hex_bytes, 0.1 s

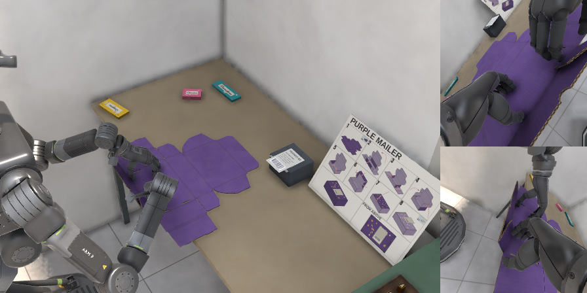R -226 1350 1196, 0 100 1, -38 -1 92, 57, tips 15 11 124, 21 83 125, 4 83 125, -12 84 122, -28 85 109. L -278 1369 1357, 1 100 0, -99 1 -14, 58, tips 13 -10 124, 21 -83 125, 5 -82 125, -12 -83 122, -27 -86 109. Base. Camera 2166, 0 67 74, 100 0 0

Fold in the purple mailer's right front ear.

7057D87A77D38018426728008008008008008008008008008008008008008008008008008008008008006828008008008008008007F87F47FF800800800800800800800800800
